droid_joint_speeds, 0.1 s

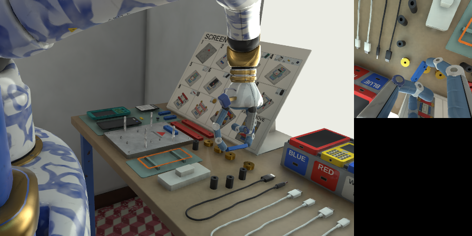R joints -66 -66 -117 90 -70 74 -37, 140 -507 49, -19 -1 -98, 98 7 -19, 54, tips 0 29 102, 38 18 148, -30 17 146. Torso joints 526. Base. Camera -441 -117 359, 88 -33 -35, -33 -94 6

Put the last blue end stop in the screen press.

[-0.18, 0.11, -0.12, 0.24, -0.39, 0.04, -0.40, 0.73, 0.000, 0.000, 0.000, 0.000, 0.000, 0.000, 0.000, 0.000, 0.000, 0.000, 0.000, 0.000, 0.00]
